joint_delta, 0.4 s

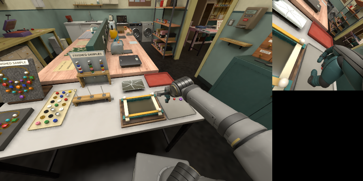R joints -49 -24 -32 120 -30 47 30, 433 45 116, 0 0 -100, 100 -1 0, 13, tips 14 21 90, 14 58 92, 5 37 62. Torso joints 406. Base. Head 8 42. Camera 38 170 527, 73 10 -68, 14 -99 0

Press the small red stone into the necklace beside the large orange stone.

R471607352461590402382500t499500499i501499499m500500500 B500500500
